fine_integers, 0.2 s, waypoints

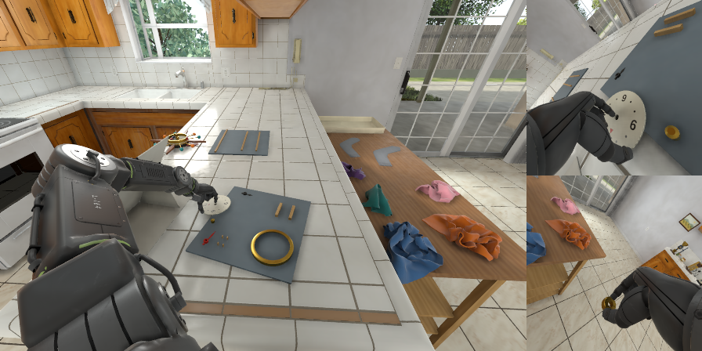R 742 -202 107, 0 0 -100, 95 -32 0, 8, tips 13 26 104, 12 55 106, 5 38 53, -9 36 47, -18 35 42. L 391 677 25, 4 1 -100, -97 -25 -4, 38, tips 12 -5 104, 13 -74 106, 5 -37 62, -8 -34 56, -18 -33 50. Base. Head 48 33. Camera 114 68 570, 56 62 -54, 74 -67 0
74173,-20184,10693,25487,18368,-7,792,1272,2596,10409,1229,5543,10612,546,3754,5254,-873,3585,4700,-1849,3499,4234,39065,67667,2483,-24634,18982,-334,3766,1229,-482,10420,1274,-7351,10554,506,-3664,6244,-799,-3404,5565,-1790,-3316,4994,0,0,0,8325,5708

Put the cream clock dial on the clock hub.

74170,-20231,10650,25481,18364,38,0,1406,4022,9924,1449,3953,10154,544,3764,5259,-807,3437,4780,-1817,3501,4223,38930,67519,2483,-24679,19021,-335,3788,1239,-461,10419,1278,-7372,10554,507,-3665,6255,-800,-3324,5490,-1775,-3316,4998,-23,9,1,8158,5738
